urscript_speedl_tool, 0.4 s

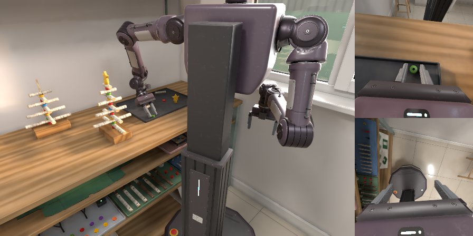R 419 582 973, 0 100 0, 85 0 -53, 110. L -153 589 1167, 46 74 -49, -73 0 -68, 32. Base. Camera 611, -1 47 88, 100 1 0

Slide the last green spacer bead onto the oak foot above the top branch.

speedl(in_tool([0.000, 0.000, 0.000, 0.00, 0.00, 0.00]), a=5) # right
rq_move(0) # right
speedl(in_tool([0.000, 0.000, 0.000, 0.00, 0.00, 0.00]), a=5) # left
rq_move(255) # left
set_base([0.000, 0.000, 0.000])
